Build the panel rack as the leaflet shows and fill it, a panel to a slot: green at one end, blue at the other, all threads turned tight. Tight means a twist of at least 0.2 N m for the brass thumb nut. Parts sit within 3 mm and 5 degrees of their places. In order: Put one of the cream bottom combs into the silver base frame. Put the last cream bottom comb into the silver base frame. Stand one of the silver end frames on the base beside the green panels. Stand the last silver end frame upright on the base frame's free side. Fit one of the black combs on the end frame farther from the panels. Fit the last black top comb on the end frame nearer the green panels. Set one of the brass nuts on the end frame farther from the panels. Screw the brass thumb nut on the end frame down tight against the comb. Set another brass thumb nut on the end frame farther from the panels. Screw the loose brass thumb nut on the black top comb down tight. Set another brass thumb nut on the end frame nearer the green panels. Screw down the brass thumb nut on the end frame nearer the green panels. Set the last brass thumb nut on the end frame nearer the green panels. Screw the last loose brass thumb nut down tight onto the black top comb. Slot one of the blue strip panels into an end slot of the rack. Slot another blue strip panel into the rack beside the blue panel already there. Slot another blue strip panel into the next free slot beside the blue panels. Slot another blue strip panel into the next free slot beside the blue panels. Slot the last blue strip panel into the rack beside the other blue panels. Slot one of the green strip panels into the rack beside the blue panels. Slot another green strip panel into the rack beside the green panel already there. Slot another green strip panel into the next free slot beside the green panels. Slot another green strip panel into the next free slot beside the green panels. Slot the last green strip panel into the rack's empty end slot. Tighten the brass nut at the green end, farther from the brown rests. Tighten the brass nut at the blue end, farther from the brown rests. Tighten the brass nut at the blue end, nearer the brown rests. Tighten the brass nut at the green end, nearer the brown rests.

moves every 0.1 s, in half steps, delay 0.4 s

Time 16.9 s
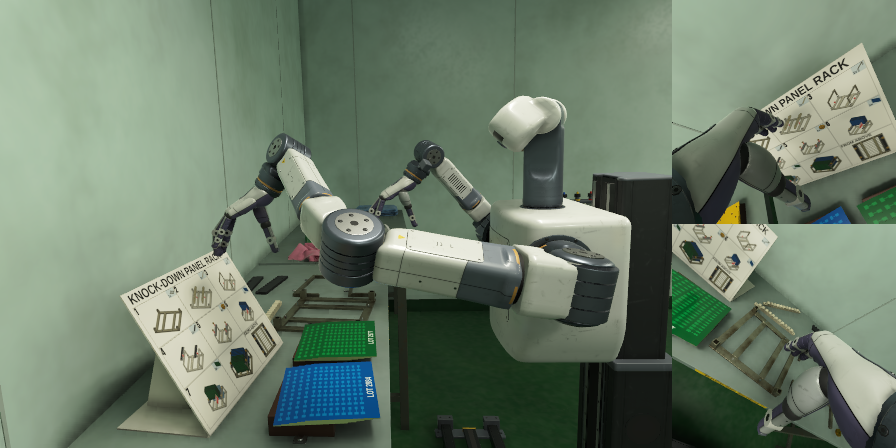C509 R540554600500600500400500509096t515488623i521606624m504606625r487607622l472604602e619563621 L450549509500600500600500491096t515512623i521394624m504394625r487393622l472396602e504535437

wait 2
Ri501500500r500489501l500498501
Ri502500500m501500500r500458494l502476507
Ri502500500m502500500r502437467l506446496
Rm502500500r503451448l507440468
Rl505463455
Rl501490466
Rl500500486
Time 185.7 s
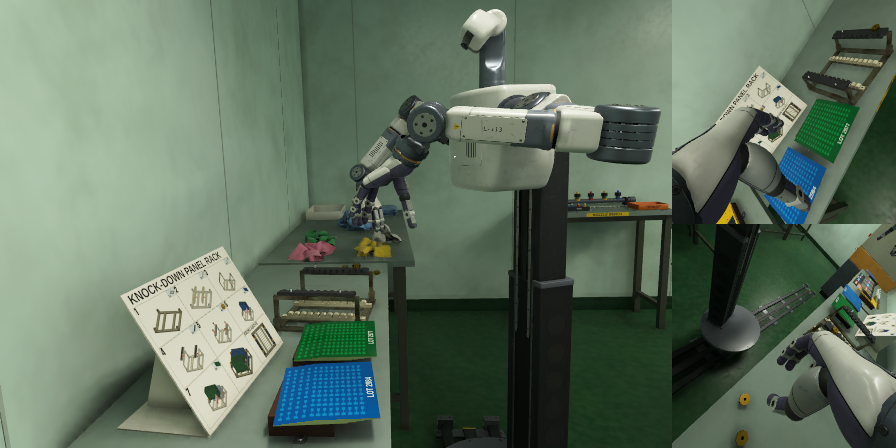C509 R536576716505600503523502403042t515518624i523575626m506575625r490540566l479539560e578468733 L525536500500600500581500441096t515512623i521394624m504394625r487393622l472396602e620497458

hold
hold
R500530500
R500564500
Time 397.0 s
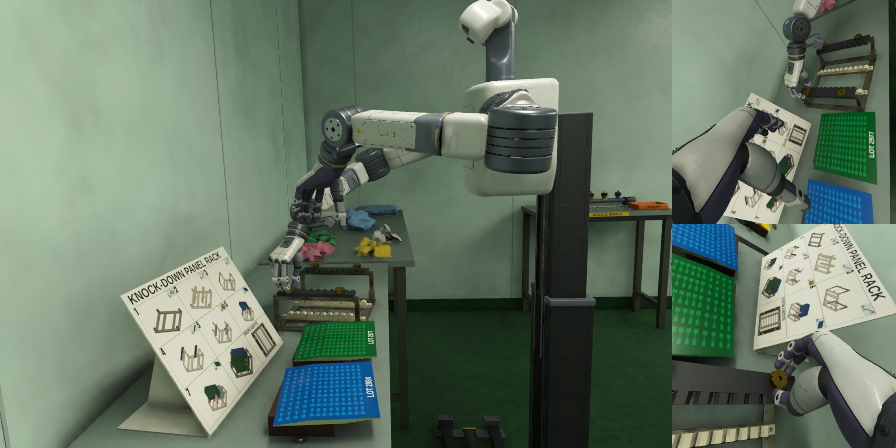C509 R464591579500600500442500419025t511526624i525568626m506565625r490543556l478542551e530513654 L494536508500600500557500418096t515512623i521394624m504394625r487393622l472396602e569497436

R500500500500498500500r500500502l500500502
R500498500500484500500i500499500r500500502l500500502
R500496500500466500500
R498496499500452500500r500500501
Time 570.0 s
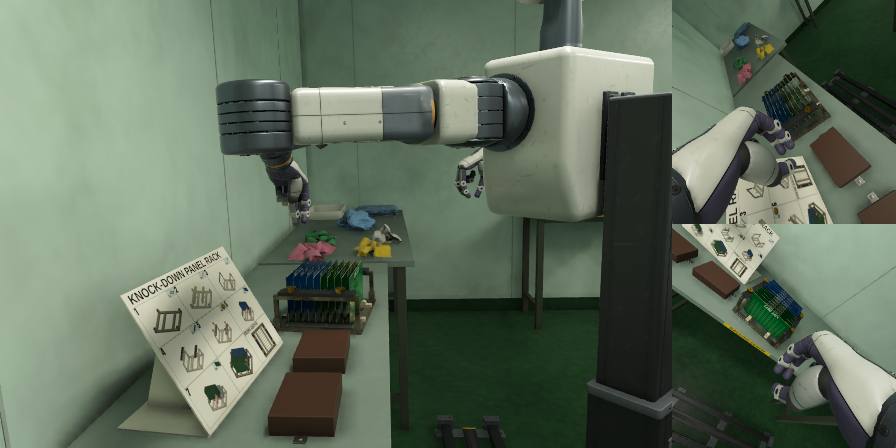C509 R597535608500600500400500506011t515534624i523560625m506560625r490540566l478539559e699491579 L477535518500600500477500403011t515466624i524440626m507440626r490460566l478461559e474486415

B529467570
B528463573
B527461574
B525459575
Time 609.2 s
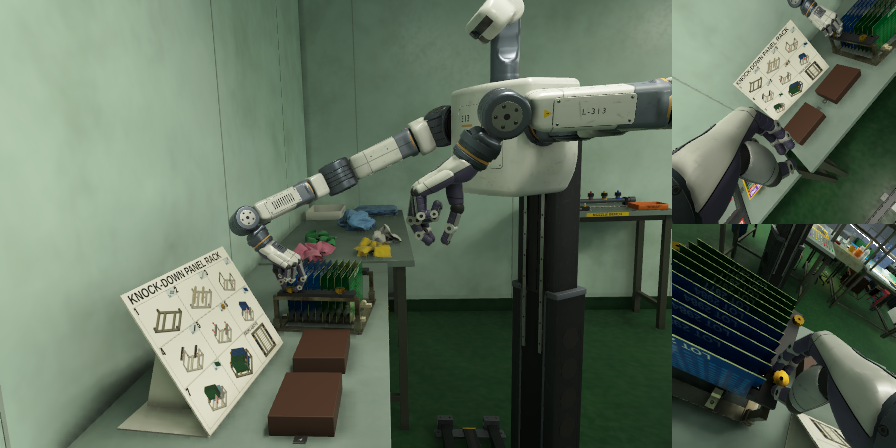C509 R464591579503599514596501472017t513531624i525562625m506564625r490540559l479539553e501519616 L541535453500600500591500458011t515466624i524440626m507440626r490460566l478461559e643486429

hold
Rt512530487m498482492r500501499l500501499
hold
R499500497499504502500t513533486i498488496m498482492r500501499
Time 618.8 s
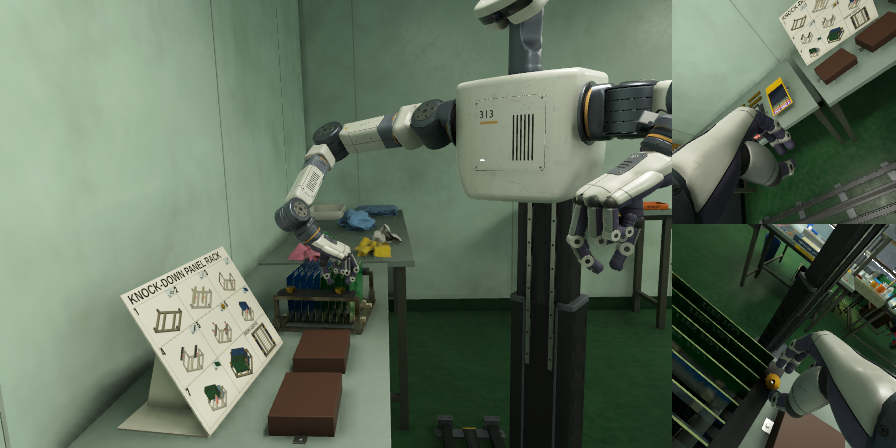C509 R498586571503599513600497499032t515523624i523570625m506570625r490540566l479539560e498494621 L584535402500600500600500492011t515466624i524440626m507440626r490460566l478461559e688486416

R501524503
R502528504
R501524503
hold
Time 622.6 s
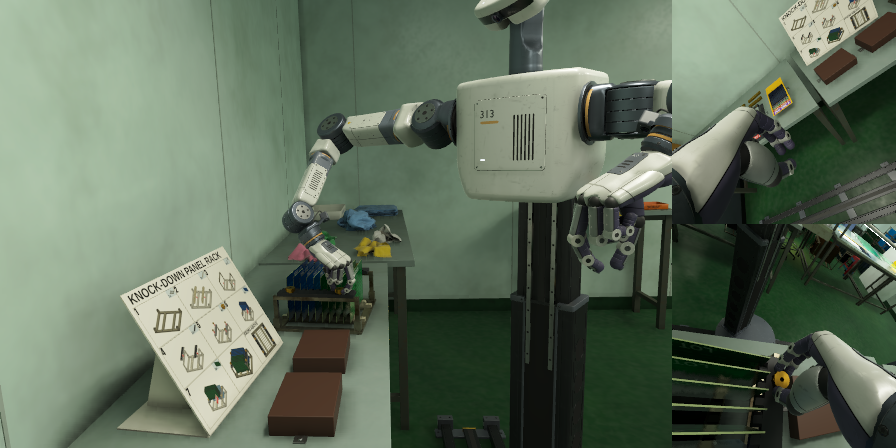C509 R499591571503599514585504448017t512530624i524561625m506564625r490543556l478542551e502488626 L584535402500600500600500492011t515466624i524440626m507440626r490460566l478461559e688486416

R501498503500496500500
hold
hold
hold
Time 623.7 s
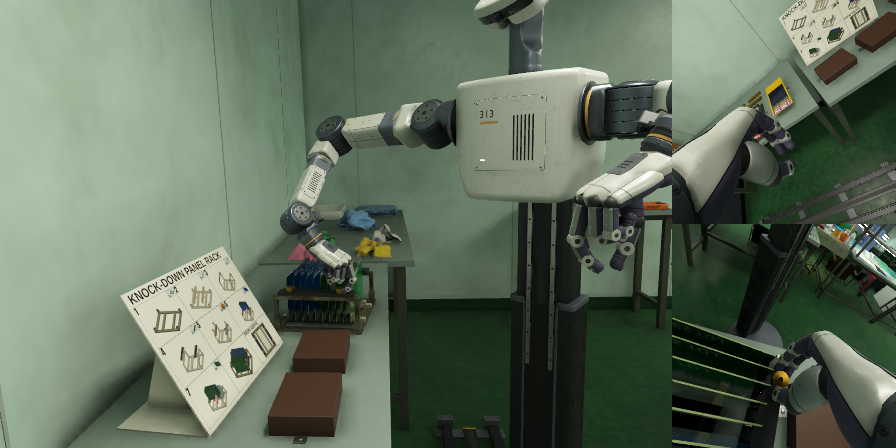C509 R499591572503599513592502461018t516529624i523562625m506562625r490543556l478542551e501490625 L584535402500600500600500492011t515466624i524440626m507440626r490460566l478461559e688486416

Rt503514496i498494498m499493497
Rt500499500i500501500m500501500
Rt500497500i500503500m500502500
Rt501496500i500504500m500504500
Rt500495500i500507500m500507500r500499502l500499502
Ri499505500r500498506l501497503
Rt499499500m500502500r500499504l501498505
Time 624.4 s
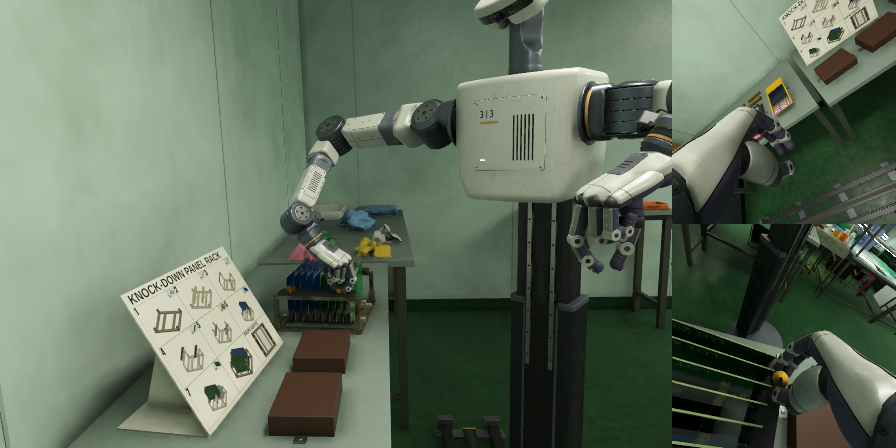C509 R499591572503599513592502461020t516528624i525562625m506563625r490543556l478542551e501489625 L584535402500600500600500492011t515466624i524440626m507440626r490460566l478461559e688486416

Rr500497504
Rt499501500r500498504
Rl500500502
R499502497
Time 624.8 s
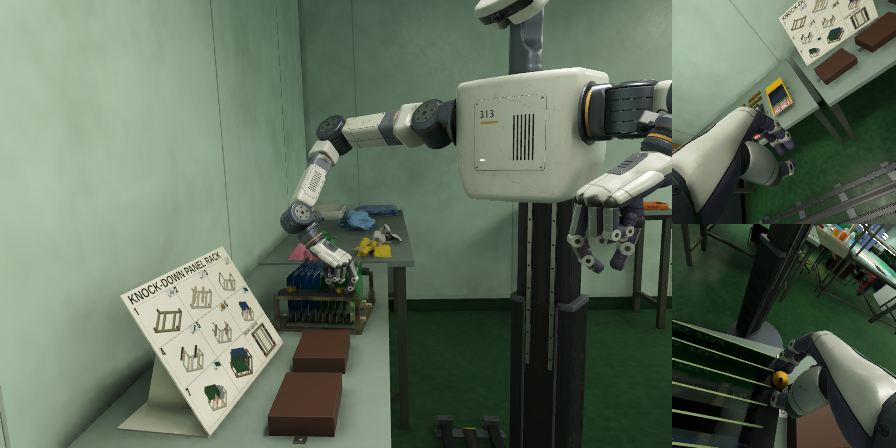C509 R499591573503599514592503461032t516523624i525569625m506570625r490542558l478540553e501489625 L584535402500600500600500492011t515466624i524440626m507440626r490460566l478461559e688486416

Rr500501502l500500502
hold
Rl501500502
hold
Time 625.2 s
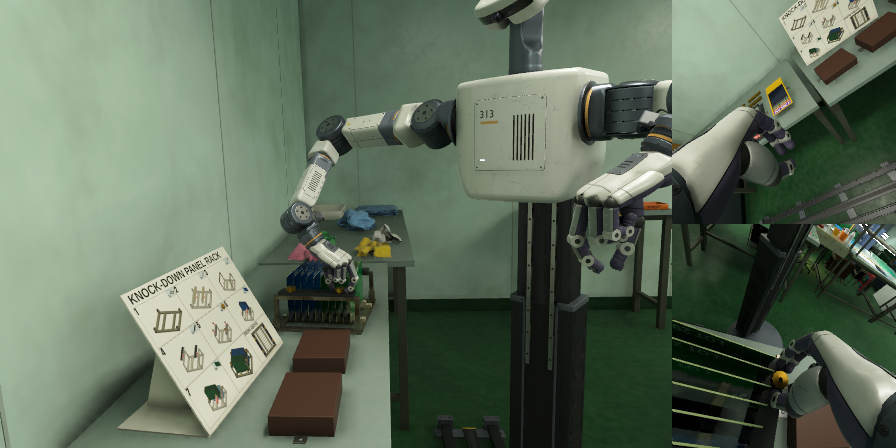C509 R499591572503599514592503461031t515523624i524569625m506570625r490539564l479539557e501489625 L584535402500600500600500492011t515466624i524440626m507440626r490460566l478461559e688486416

hold
R499500502499490497500
R499500502499478497500
R500500500499474497500
R500500500499474497500
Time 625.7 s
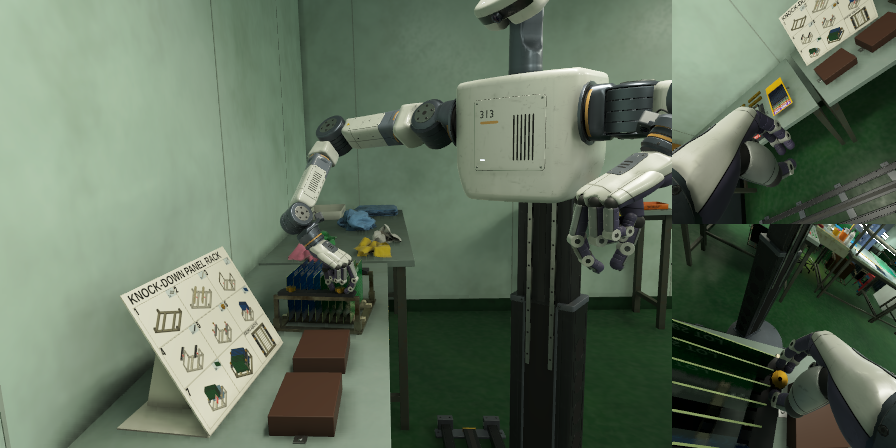C509 R499591572503599514592503461031t515523624i524569625m506570625r490540566l479539560e501490625 L584535402500600500600500492011t515466624i524440626m507440626r490460566l478461559e688486416

R500500500499484497500
hold
R500500500
hold
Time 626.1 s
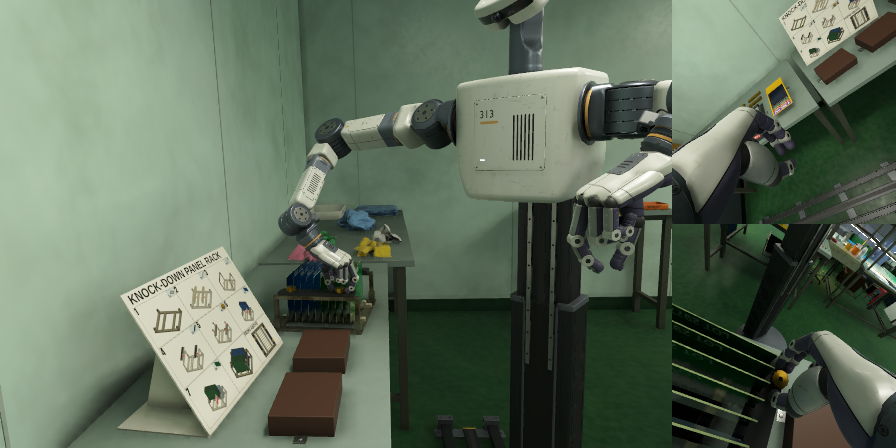C509 R499591572503599514596501473031t515523624i524569625m506570625r490540566l479539560e500492624 L584535402500600500600500492011t515466624i524440626m507440626r490460566l478461559e688486416

hold
R502500501500498500500t500505500i500496500m500496500
R501500503
Rt500505500i500496500m500496500
Rt500504500i500496500m500496500
Rt501512497i499496499m500496499l500500499
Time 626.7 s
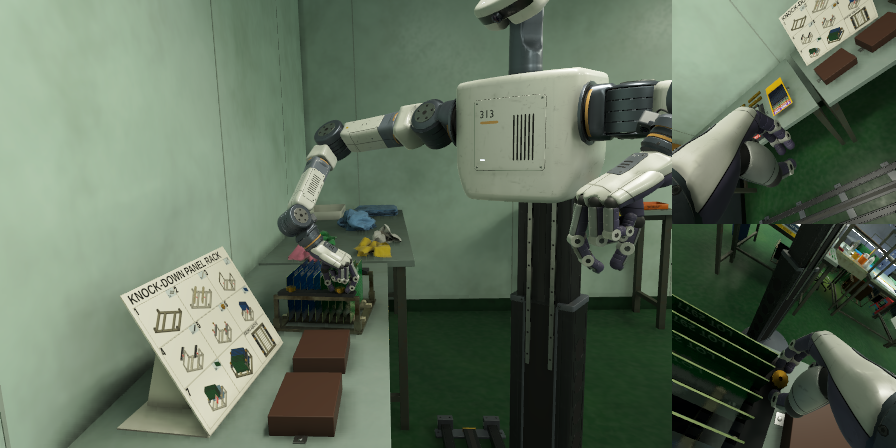C509 R499591572503599513598500478031t515524624i524569625m506570625r490540566l479539560e499493623 L584535402500600500600500492011t515466624i524440626m507440626r490460566l478461559e688486416

Rt503528489i498489496m499488495r500500497l500500498
Rt505540480i497482493m499482491l501500497
Rt504537482i498483493r500500497
R502500497i497481494m499482492r500500497l501501497
R503500495t504535484i497482494
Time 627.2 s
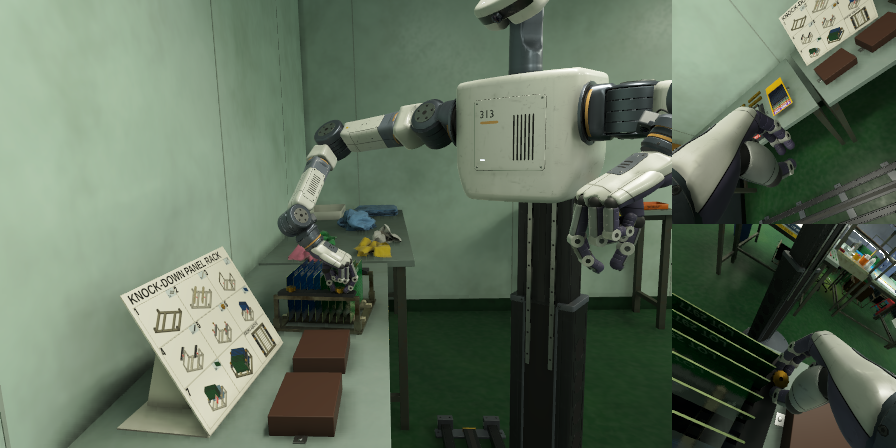C509 R499591573503599513598500479021t515529625i524564625m506565625r490540566l479539559e499493623 L584535402500600500600500492011t515466624i524440626m507440626r490460566l478461559e688486416

R502500494t503531486i497484494m500485493r500500497l500500498
R502500494t502526490i499488496m501489496r500501497l500500498
Rt501521493i499491497m501492497l500500498
Rt500517495i499493498m500494498r500501497l500501498
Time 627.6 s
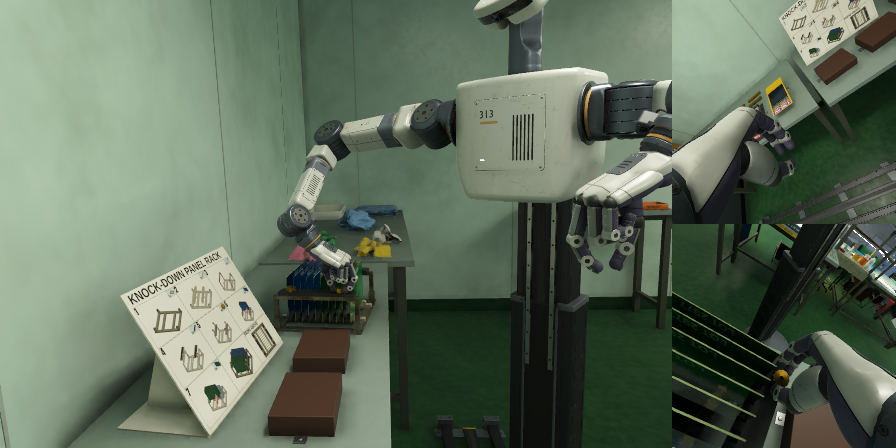C509 R498592573503599513598500479017t516531624i524564625m506564624r490540562l479539556e499493623 L584535402500600500600500492011t515466624i524440626m507440626r490460566l478461559e688486416

R501500498t500513496i499495498m500495498l500501498
Rt499511497i499496499m500496499r500501498
Rt499513496l500501499
Rt500507498i499497499m500498499
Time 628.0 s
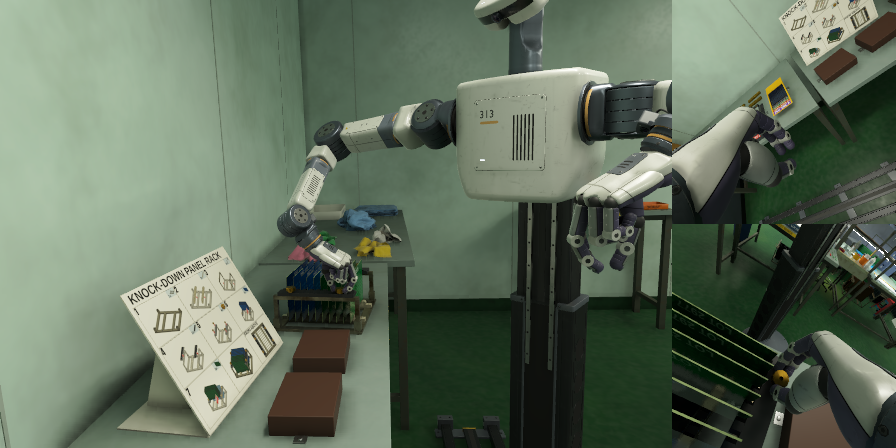C509 R498591572503599513598500479018t516530624i524563625m506564625r490541559l479540553e499493622 L584535402500600500600500492011t515466624i524440626m507440626r490460566l478461559e688486416

Rt501500500i500499500m500499500r500499501l500500501
Rt500498500i500502500m500502500
Rt500496500i500504500m500504500
Rt500496500i500505500m500505500
Ri500502500m500502500
Rt500498500i500501500m500501500r500500502l501499502
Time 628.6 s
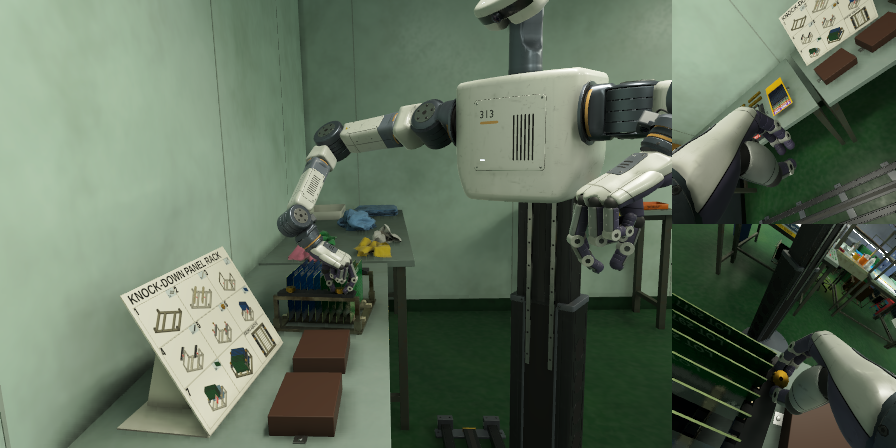C509 R498591571503599513598500479021t516528624i524564625m506564625r490541557l478541552e499493622 L584535402500600500600500492011t515466624i524440626m507440626r490460566l478461559e688486416

Rr500501505l501499504
Ri500501500m501501500r500500505l500499503
R500496500t499500500
R499480497r499500502l500500502
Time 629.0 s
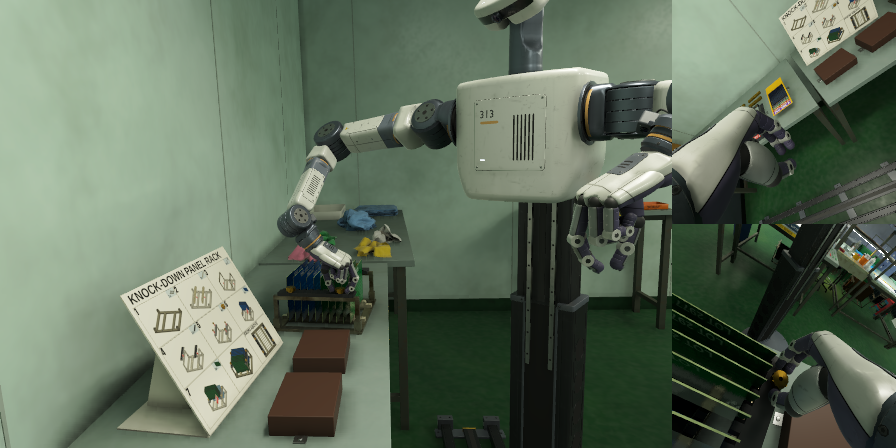C509 R499592571503599513598500479029t516524624i524569625m506569625r490541557l478541552e499494622 L584535402500600500600500492011t515466624i524440626m507440626r490460566l478461559e688486416

R499460494r499500502
R497452493r500500502
R499456494r500500502l500500502
R499472494
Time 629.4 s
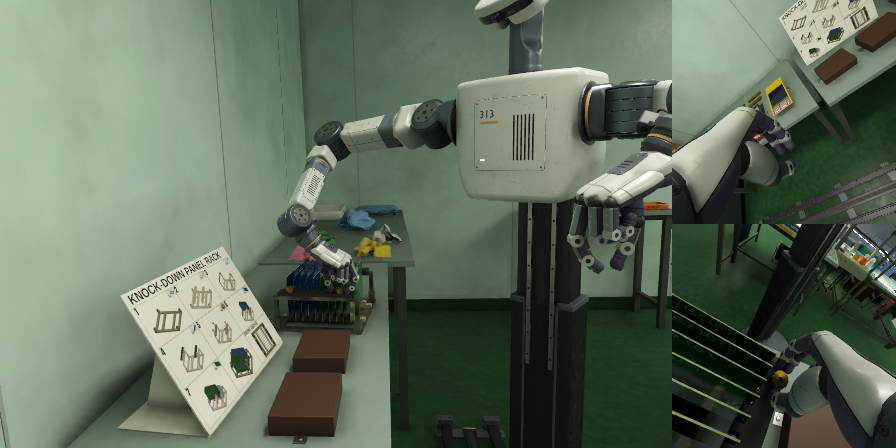C509 R499591571503599513598500479031t515524624i524569625m506569625r490541563l478540556e499493622 L584535402500600500600500492011t515466624i524440626m507440626r490460566l478461559e688486416

Rr500500501
hold
Rl501499501
hold
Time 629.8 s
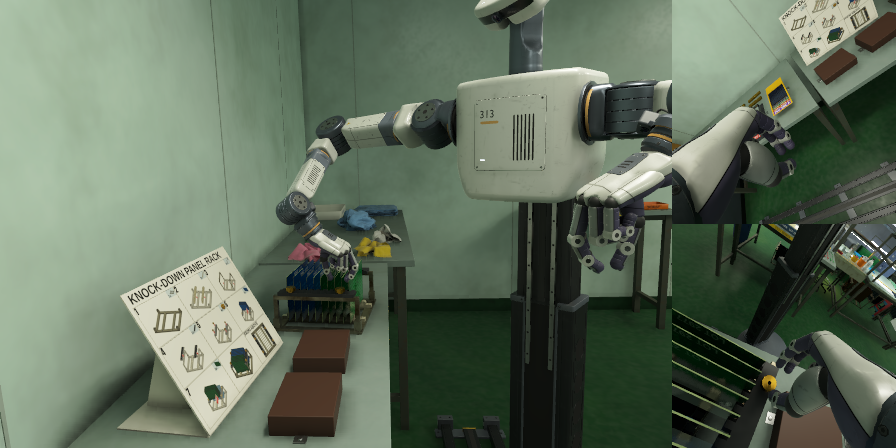C509 R498582570503599513598500479031t515524624i524569625m507570625r490541565l478540558e500490624 L584535402500600500600500492011t515466624i524440626m507440626r490460566l478461559e688486416

R504486501t500488500i500512500m500512500
R510460500t500476500i500524500m500524500
R524432497t501469499i500529500m500533500
R542416495t500475498i499521500m500525500e529454529
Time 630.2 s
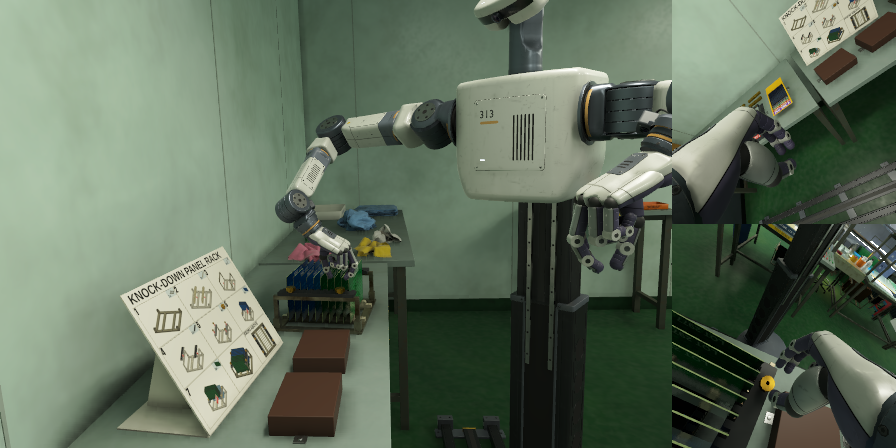C509 R498582570503599513598500479031t515524624i524569625m507570625r490541566l479539559e500489625 L584535402500600500600500492011t515466624i524440626m507440626r490460566l478461559e688486416

R556420497e533460530
R554440496i500505499
R538466497
R517486500501502498500
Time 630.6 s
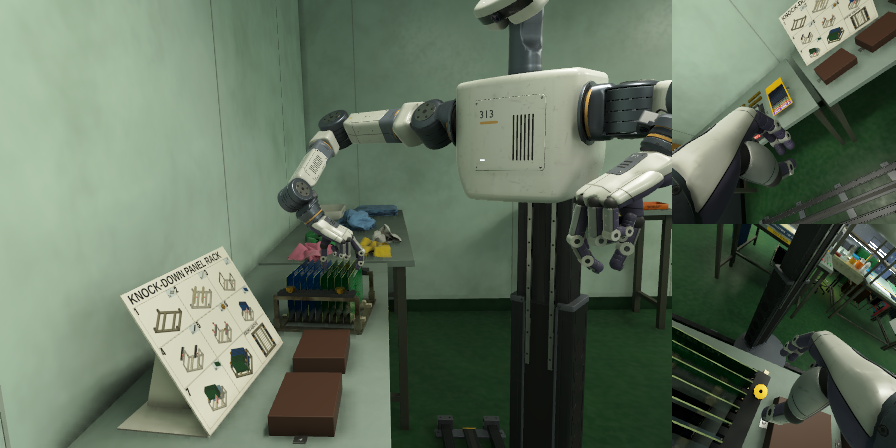C509 R501572570503599513598500479087t515496625i524597626m507599626r490541566l479539560e502485627 L584535402500600500600500492011t515466624i524440626m507440626r490460566l478461559e688486416

hold
Ri500501500
hold
Lt500506501i500494500m500494500
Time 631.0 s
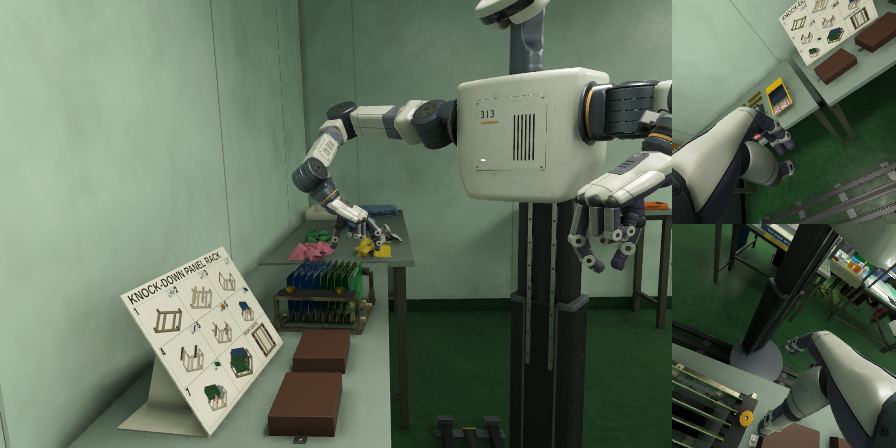C509 R511562569503599514598500479096t515487623i524605625m507606625r490541566l479539560e508478631 L585535402500600500600500492011t515466624i524440626m507440626r490460566l478461559e688486416

Lt500518501i500483500m500482500
Lt500529500i500473500m499475500
Lt500535500i500466500m499467500
Lt501529498i499474499m500471499
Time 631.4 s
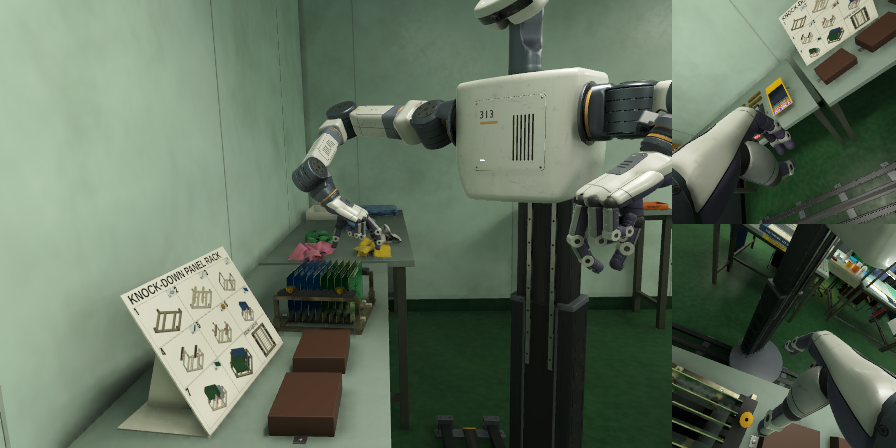C509 R511562569503599514598500478096t515487623i524605625m507606625r490541566l479539560e508478632 L584535402500600500600500492012t515466624i524440626m507439626r490460566l478461559e688486416

Lt501518498
Lt500507498i500493498
hold
hold
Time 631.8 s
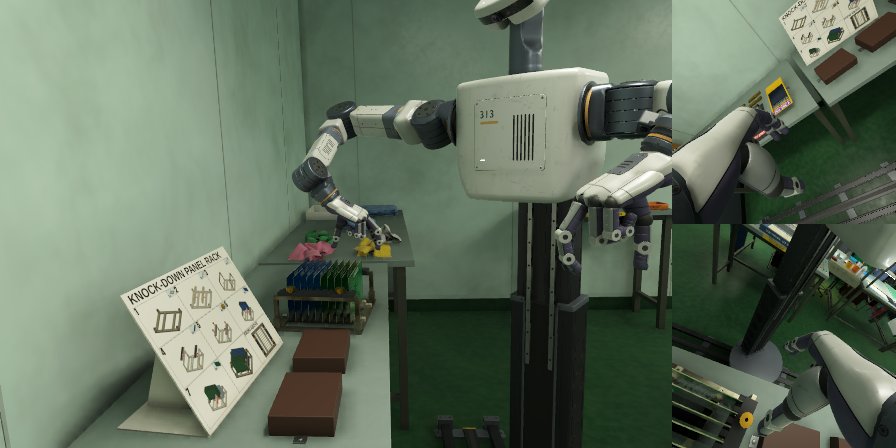C509 R511562569503599514598500478096t515487623i524604625m507606625r490541566l479539560e508478632 L584535402500600500600500492080t515501625i524405627m506406626r490460566l478461559e688486416

hold
hold
hold
hold
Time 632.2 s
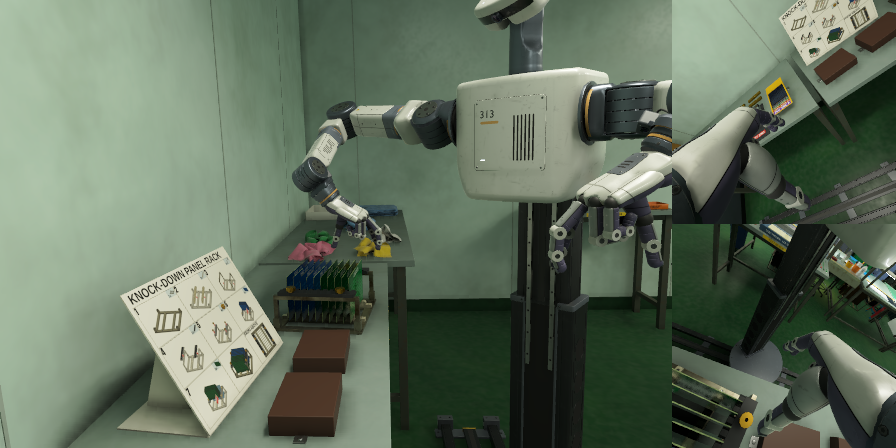C509 R511562569503599514598500478096t515487623i524604625m507606625r490541566l479539560e508478632 L584535402500600500600500492096t515512623i524394624m507394625r490460566l478461559e688486416

hold
hold
hold
hold
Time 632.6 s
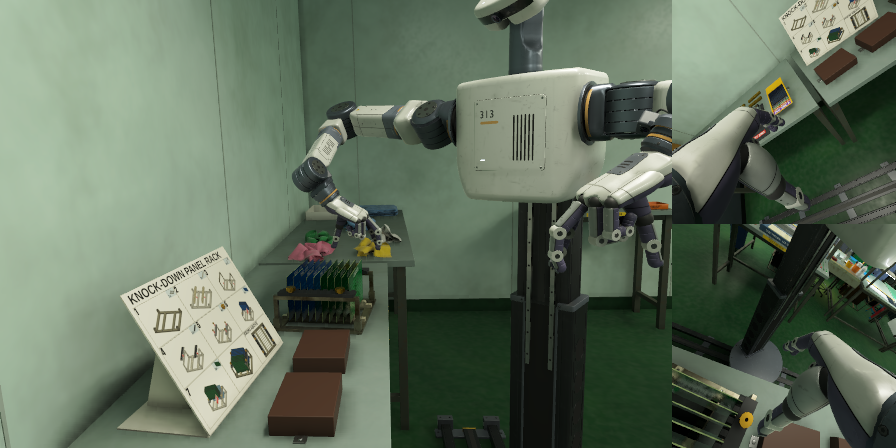C509 R511562569503599514598500478096t515487623i524604625m507606625r490541566l479539560e508478632 L584535402500600500600500492096t515512623i524394624m507394625r490460566l478461559e688486416

hold
hold
hold
hold
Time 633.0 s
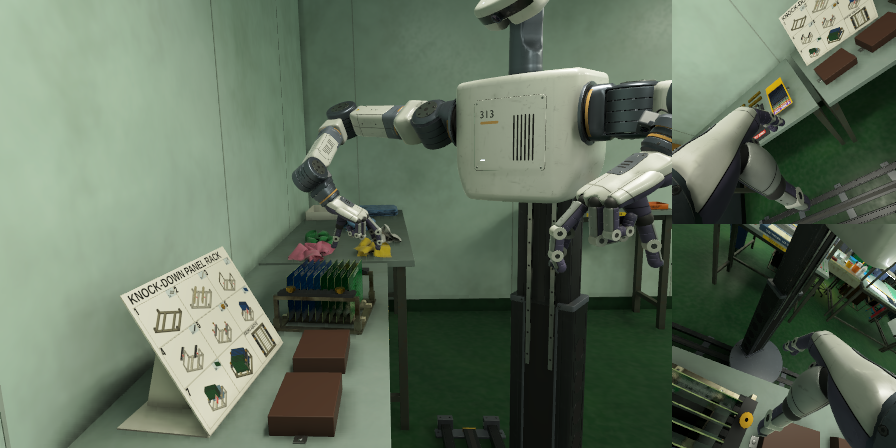C509 R511562569503599514598500478096t515487623i524604625m507606625r490541566l479539560e508478632 L584535402500600500600500492096t515512623i524394624m507394625r490460566l478461559e688486416

done
